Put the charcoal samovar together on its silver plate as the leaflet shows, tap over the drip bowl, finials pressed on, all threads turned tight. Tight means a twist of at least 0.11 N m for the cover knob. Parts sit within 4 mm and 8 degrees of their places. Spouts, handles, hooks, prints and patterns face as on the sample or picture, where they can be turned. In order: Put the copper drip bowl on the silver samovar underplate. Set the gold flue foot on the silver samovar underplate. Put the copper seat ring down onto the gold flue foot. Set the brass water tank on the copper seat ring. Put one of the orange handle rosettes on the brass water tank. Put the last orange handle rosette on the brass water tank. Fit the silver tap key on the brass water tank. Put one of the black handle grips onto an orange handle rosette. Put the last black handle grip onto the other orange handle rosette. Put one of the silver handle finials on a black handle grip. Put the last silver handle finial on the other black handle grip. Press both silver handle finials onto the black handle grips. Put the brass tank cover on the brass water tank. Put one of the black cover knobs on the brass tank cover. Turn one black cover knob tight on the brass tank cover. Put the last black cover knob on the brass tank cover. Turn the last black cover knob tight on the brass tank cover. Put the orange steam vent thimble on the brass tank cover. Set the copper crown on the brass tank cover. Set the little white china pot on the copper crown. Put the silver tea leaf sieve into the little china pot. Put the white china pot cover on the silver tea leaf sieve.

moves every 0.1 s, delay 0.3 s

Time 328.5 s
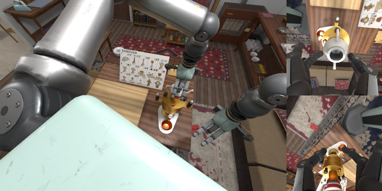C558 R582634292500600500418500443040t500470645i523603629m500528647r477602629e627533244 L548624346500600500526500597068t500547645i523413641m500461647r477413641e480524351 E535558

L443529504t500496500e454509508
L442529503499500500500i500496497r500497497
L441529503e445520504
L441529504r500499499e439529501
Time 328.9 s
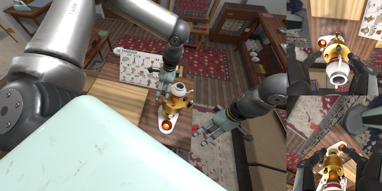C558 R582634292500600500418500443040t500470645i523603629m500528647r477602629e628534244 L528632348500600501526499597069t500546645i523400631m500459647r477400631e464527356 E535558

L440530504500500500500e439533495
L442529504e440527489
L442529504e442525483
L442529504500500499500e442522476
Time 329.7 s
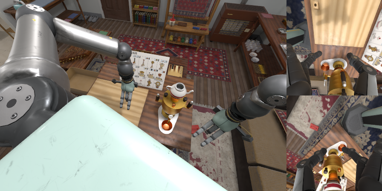C558 R583635292500600500418500443040t500470645i523603629m500528647r477602629e628534244 L477658352500600500526500597067t500544645i523397629m500459647r477398629e415550350 E535558

L442529505
L442530505
L441530505
L441530505
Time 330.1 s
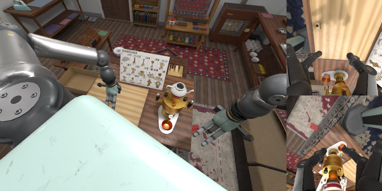C558 R583634292500600500418500443040t500470645i523603629m500528647r477602629e628534244 L451669354500600500526500597067t500544645i523397629m500459647r477398629e396556336 E535558

L443529506
L443529505
L445529505
L456528504
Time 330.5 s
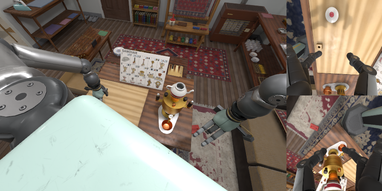C558 R583634292500600500418500443040t500470645i523603629m500528647r477602629e629534244 L426682356500600500526500597067t500544645i523397629m500459647r477398629e386557325 E535558

L470527504
L484523503
L494517501
L499510499
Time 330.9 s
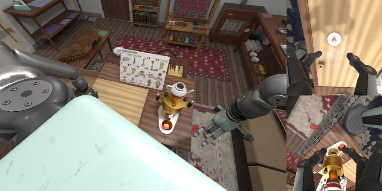C558 R583634292500600500418500443040t500470645i523603629m500528647r477602629e629534244 L405694358500600500526500597067t500544645i523397629m500459647r477398629e385558324 E535558

hold
L499502500
hold
hold
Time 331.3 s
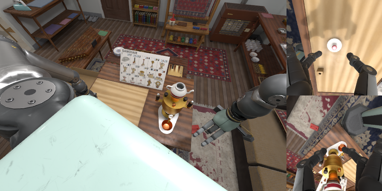C558 R583634292500600500418500443040t500470645i523603629m500528647r477602629e628534244 L402699358500600500526500597067t500544645i523397629m500459647r477398629e389560328 E535558

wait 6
L500503501
L501504501
hold
hold
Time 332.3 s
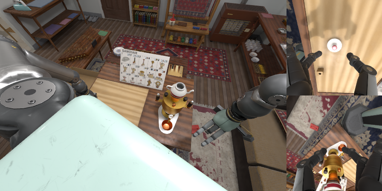C558 R583634292500600500418500443040t500470645i523603629m500528647r477602629e628534244 L402699358500600500526500597067t500544645i523397629m500459647r477398629e389560329 E535558

L499502500
Lt500499500m500501500
L499507500t500495500m500505500
L498512500
L498519501t500495500m500505500
L497524500t500495500m500505500e508511506
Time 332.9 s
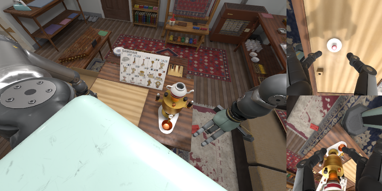C558 R583634292500600500418500443040t500470645i523603629m500528647r477602629e628534244 L402700358500600500526500597067t500544645i523397629m500459647r477398629e389561329 E535558

L498521500t500495500m500505500
L498514500t500495500m500505500
L499507501t500495500m500505500
Lt500495500m500505500
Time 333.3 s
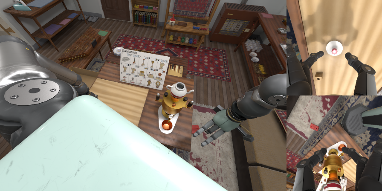C558 R583634292500600500418500443040t500470645i523603629m500528647r477602629e628534244 L402707358500600500526500597056t500539645i523397629m500464647r477398629e394565333 E535558

L500502500t500495500m500505500
Lt500495500m500505500
Lt500495500m500505500
Lt500495500m500505500
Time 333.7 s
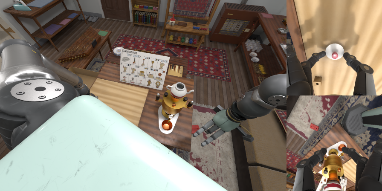C558 R583634292500600500418500443040t500470645i523603629m500528647r477602629e628534244 L401710358500600500526500597045t500533645i523397629m500470647r477398629e396568334 E535558

Lt500494500m500505500
Lt500494500m500505500
Lt500495500m500505500
Lt500495500m500505500
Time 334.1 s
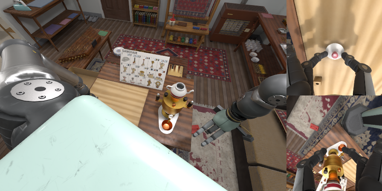C558 R583634292500600500418500443040t500470645i523603629m500528647r477602629e628534244 L402710358500600500526500597034t500528645i523397629m500476647r477398629e396568334 E535558

Lt500495500m500505500
Lt500495500m500505500
Lt500495500m500505500
Lt500499500m500506500
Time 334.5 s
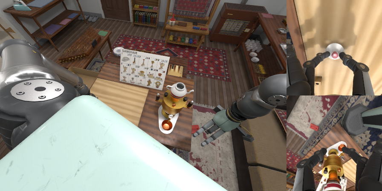C558 R583634292500600500418500443040t500470645i523603629m500528647r477602629e628534244 L402710358500600500526500597022t500522645i523397629m500482647r477398629e396568334 E535558

Lm500506500
Lt500500499m500507499
L499502501m500507499
L499498501m500507499
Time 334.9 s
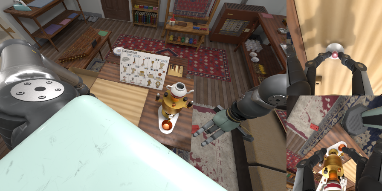C558 R583634292500600500418500443040t500470645i523603629m500528647r477602629e628534244 L402710358500600500526500597016t500519646i523397629m500485647r477398629e396568334 E535558

L500491501t500495499m500506498
L502477500t500491497i500503502m500510495r500504504
L506464499t500487495i500507506m500515492r500506505
L517454499t500488496r500506505
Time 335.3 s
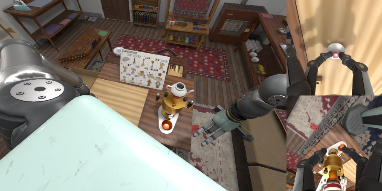C558 R583634292500600500418500443040t500470645i523603629m500528647r477602629e628534244 L402709358500600500526500597014t500521645i523397629m500489648r477398629e395567334 E535558

L528451498i500506505r500506505
L541455497i500506505r500506505
L550464496i500507505r500507505
L555469496
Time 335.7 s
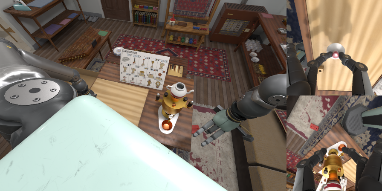C558 R583634292500600500418500443040t500470645i523603629m500528647r477602629e629534244 L405694358500600500526500597012t500519645i523402633m500489647r477403634e386558325 E535558

L557471496
L556472496i500504503r500505503
L557472496
L557472496r500505503
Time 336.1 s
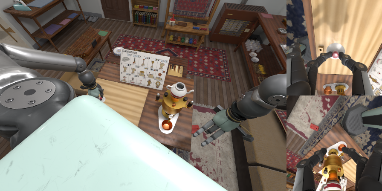C558 R583634292500600500418500443040t500470645i523603629m500528647r477602629e629534244 L426676356500600500526500597012t500519645i523410639m500489647r477410639e384555322 E535558

L556473495i500499499
L556473495
L557471496
L555472496e544490533
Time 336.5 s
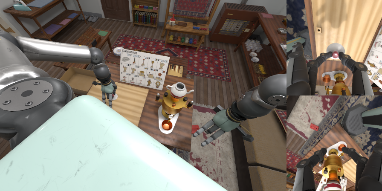C558 R583634292500600500418500443040t500470645i523603629m500528647r477602629e628534244 L452663354500600501526499597012t500519645i523413641m500489647r477414642e391557332 E535558

L556472495e552479534
Re499495498 L555472496e557468529
L556472495499500500500e561458523
L554472495e562452514
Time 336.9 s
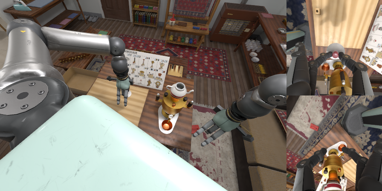C558 R583634292500600500418500443040t500470645i523603629m500528647r477602629e628534244 L478649352501600500526499597012t500519645i523415643m500489647r477416643e408556346 E535558

L556470496500500500500e561456508
L554472496e557462501
L556471496e556464496
L556470496e555471492
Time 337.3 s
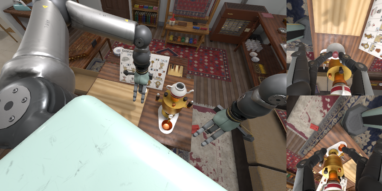C558 R583634292500600500418500443040t500470645i523603629m500528647r477602629e628533244 L503636350500600500526500597012t500519645i523415643m500489647r477416643e435540356 E535558

L555471495e552473488
L550474496e547473484
L545477497e542477483
L535487497
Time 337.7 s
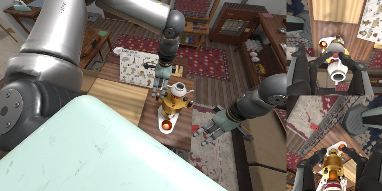C558 R583634292500600500418500443040t500470645i523603629m500528647r477602629e627533244 L528623348500600500526500597012t500519645i523415643m500489647r477416643e459526356 E535558

L524498498
L513507499
L504511500
L499508500
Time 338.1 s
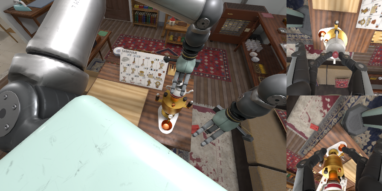C558 R582635292500600500418500443040t500470645i523603629m500528647r477602629e627533244 L548614347500600500526500597012t500519645i523415643m500489647r477416643e477519350 E535558

hold
hold
hold
hold
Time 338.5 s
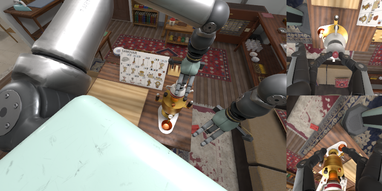C558 R582635292500600500418500443040t500470645i523603629m500528647r477602629e627533244 L553617346500600500526500597012t500519645i523415643m500489647r477416643e481521350 E535558

hold
L498501500
hold
hold
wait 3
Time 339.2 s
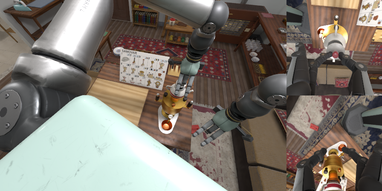C558 R582635292500600500418500443040t500470645i523603629m500528647r477602629e627533244 L552617346500600500526500597012t500519645i523415643m500489647r477416643e481521350 E535558

hold
L498499500
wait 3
L498505499
L498509498
L498512499
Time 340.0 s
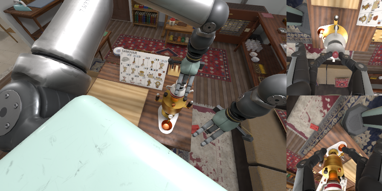C558 R582635292500600500418500443040t500470645i523603629m500528647r477602629e627533244 L552616346500600500526500597012t500519645i523415643m500489647r477416643e481521350 E535558

L498512499
L499509499
L499507500
L498504500
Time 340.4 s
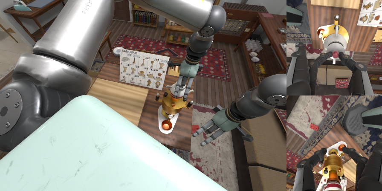C558 R582635292500600500418500443040t500470645i523603629m500528647r477602629e627533244 L552620346500600500526500597012t500519645i523415643m500489647r477416643e482522350 E535558

hold
hold
hold
L499502500t500495498i500498499m500508497
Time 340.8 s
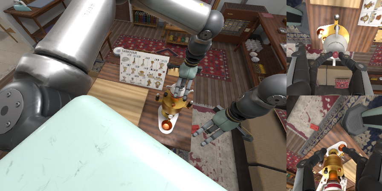C558 R582635292500600500418500443040t500470645i523603629m500528647r477602629e627533244 L552622346500600500526500597012t500519645i523415643m500489647r477416643e482524351 E535558

Lt500501500i500499500m500501500
Lm500499500
hold
Lt500500499i500501500m500499500
L498500500t500501500i500500501m500498500r500499499
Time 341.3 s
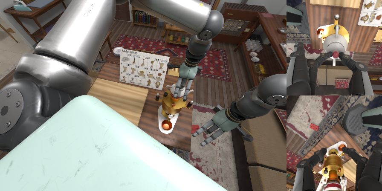C558 R582635292500600500418500443040t500470645i523603629m500528647r477602629e627533244 L552623346500600500526500597014t500521645i523415643m500489647r477416643e482524351 E535558

L497495499t500505500i500498499m500493500r500497498
L494488499500499500500t500508500i500490493m500488500r500489493
L485485497500497500500t500510500i500493495m500487500r500487491
L474486495500494500500t500511500i500488491m500487500r500488492
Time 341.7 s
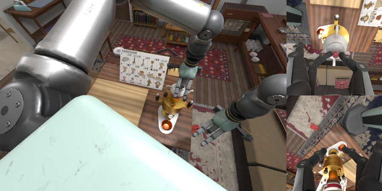C558 R582635292500600500418500443040t500470645i523603629m500528647r477602629e627533244 L552622346500600500526500597017t500522645i523415642m500487647r477416642e482524351 E535558

L459490494500491500500t500507500i500490493r500491493e464488504
L449494492500488500500r500494495
L444495491500487500500t500500499
L445496492500487500500t500499500i500494495r500499499e452487497
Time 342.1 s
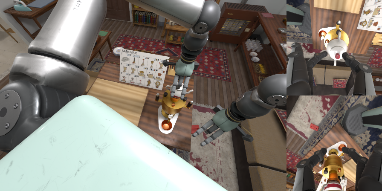C558 R582635292500600500418500443040t500470645i523603629m500528647r477602629e627533244 L544616345500600500519500598042t500532645i523407638m500472647r477403634e475521352 E535558

L453497493499488501500t500498500r500498498e460484493
L464498493499491501500r500497497
L475500495499494501500
L485500498500497500500
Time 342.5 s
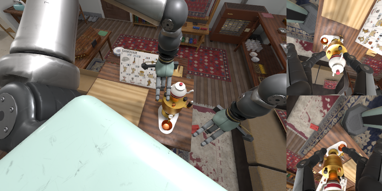C558 R583634292500600500418500443040t500470645i523603629m500528647r477602629e628533244 L521613341501600501500499600046t500533645i523400631m500469647r477400631e454518353 E535558

L492500500500498500500
L496501500
hold
hold
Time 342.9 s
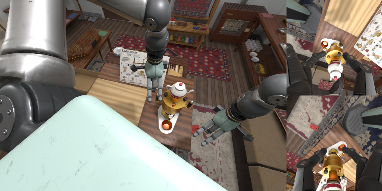C558 R583634292500600500418500443040t500470645i523603629m500528647r477602629e628533244 L512612340500600500492500600045t500532645i523398629m500469647r477400631e443518352 E535558

hold
hold
hold
hold
